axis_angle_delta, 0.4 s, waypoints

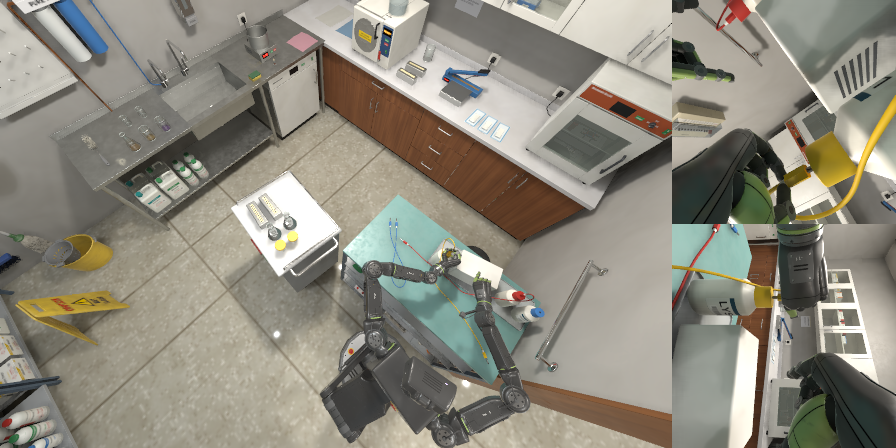R 639 91 210, 80 -9 -60, 28 93 23, 71, tips 15 -12 123, 15 104 124, 7 43 74, -10 40 66, -21 39 60. L 649 317 222, 79 62 2, -61 78 -9, 0, tips 16 -37 106, 19 -53 108, 7 -45 62, -10 -43 56, -22 -42 51. Base. Camera -116 341 1513, 24 32 -91, 81 -59 1

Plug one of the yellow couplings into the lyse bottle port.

right position: 0.0 0.0 0.0; gripper: 7.1; thumb: 0.0 0.0 0.0; index: 0.0 0.1 -0.1; middle: 0.0 0.0 0.0; ring: 0.0 0.0 -0.1; little: 0.1 0.0 -0.1
left position: 0.0 0.0 -1.3; rotation: 0.13 0.99 0.01 0.3; gripper: 0.0; thumb: 0.3 -1.4 -0.8; index: 0.3 1.4 -0.9; middle: 0.0 0.0 0.0; ring: 0.0 0.0 0.0; little: 0.1 0.0 0.1
base: 0.0 0.0 0.0
